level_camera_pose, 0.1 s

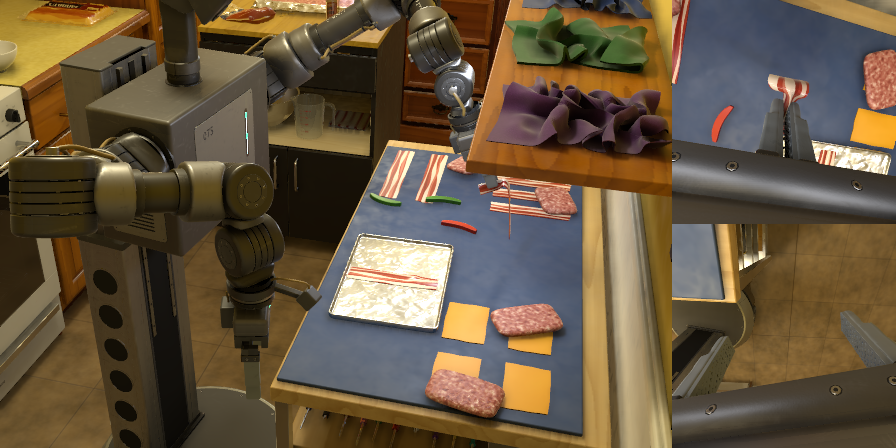R -111 804 947, 0 100 0, 3 0 -100, 110. L 309 733 1411, 41 91 -11, -24 -1 -97, 4. Base. Camera 916, 1 51 86, 100 -1 0
R472701487500600500503500400110 L577683603541591489476499403004 B500500500

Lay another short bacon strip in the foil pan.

L571684598532594492477499403006
